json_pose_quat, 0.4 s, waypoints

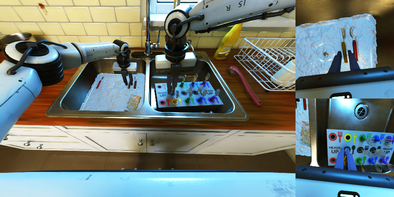R 453 -107 153, 0 -10 -99, -3 -99 10, 7. L 636 127 13, 8 0 -100, -2 -100 0, 24. Base. Head 0 52. Camera 145 0 489, 61 0 -79, 0 -100 0
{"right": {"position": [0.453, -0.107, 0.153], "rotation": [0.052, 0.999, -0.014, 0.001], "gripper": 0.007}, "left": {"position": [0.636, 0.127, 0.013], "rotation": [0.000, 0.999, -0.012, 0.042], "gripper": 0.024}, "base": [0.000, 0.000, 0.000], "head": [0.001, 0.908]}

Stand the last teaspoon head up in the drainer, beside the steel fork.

{"right": {"rotation": [0.052, 0.999, -0.014, -0.003], "gripper": 0.022}, "left": {"gripper": 0.002}}
